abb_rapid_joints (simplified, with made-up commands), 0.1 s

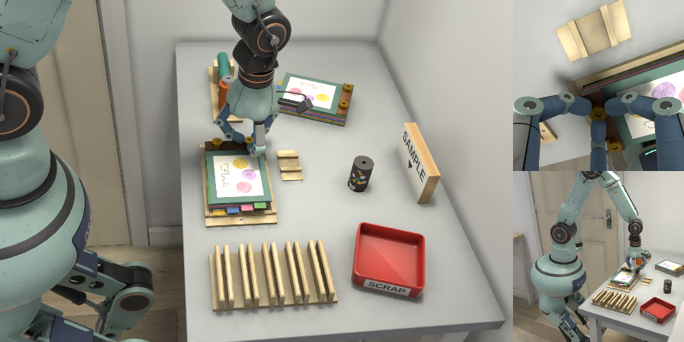R joints -14 16 126 -5 29 160, 344 91 837, -1 0 -100, -79 -62 1, 18, tips 0 -17 132, 15 8 132, -14 8 132. Torso joints 213. Base. Camera 199 -667 1558, 15 68 -72, 99 -14 7
MoveAbsJ [-13.7,16.1,126.0,-4.8,28.8,159.7], v10, fine, tool0;
g_MoveTo 17.7;
Set_thumb [0.0,-17.4,132.2];
Set_index [14.5,8.4,132.4];
Set_middle [-14.4,8.0,132.1];
Set_torso [212.8];
Set_base [0.0,0.0,0.0];

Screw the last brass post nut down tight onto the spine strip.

MoveAbsJ [-13.7,15.8,126.2,-4.7,28.6,133.0], v20, fine, tool0;
g_MoveTo 21.8;
Set_thumb [0.0,-18.9,132.1];
Set_index [17.0,9.6,132.4];
Set_middle [-16.1,9.2,132.0];
Set_base [-0.1,-0.1,0.0];
